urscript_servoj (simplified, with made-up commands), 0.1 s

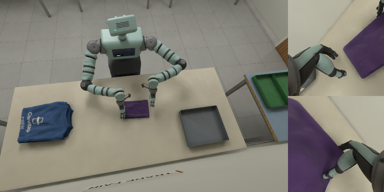R joints 70 35 -54 98 65 -106 102, 582 -62 14, -2 0 -100, 100 -3 -2, 81, tips 13 -9 103, 18 88 105, 3 88 105. L joints 76 65 -58 118 80 -95 100, 547 176 88, 0 0 -100, -100 0 0, 51, tips 13 -7 105, 18 -71 106, 3 -72 105. Torso joints 166. Base. Camera 955 -18 1202, -39 12 -92, 15 99 6
right: servoj([1.2182, 0.6055, -0.9417, 1.7099, 1.1415, -1.8445, 1.7818])
right: rq_move(0)
right: set_thumb([0.013, -0.009, 0.103])
right: set_index([0.018, 0.088, 0.105])
right: set_middle([0.003, 0.088, 0.105])
left: servoj([1.3210, 1.1332, -1.0073, 2.0660, 1.3899, -1.6650, 1.7506])
left: rq_move(92)
left: set_thumb([0.013, -0.007, 0.105])
left: set_index([0.018, -0.071, 0.106])
left: set_middle([0.003, -0.072, 0.105])
set_torso([0.166])
set_base([0.000, 0.000, 0.0000])

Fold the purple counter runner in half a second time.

right: servoj([1.2146, 0.6081, -0.9415, 1.7125, 1.1446, -1.8451, 1.7826])
right: set_thumb([0.013, -0.010, 0.102])
right: set_index([0.018, 0.089, 0.105])
right: set_middle([0.003, 0.091, 0.106])
left: set_thumb([0.013, -0.008, 0.105])
set_base([0.000, 0.000, 0.0001])
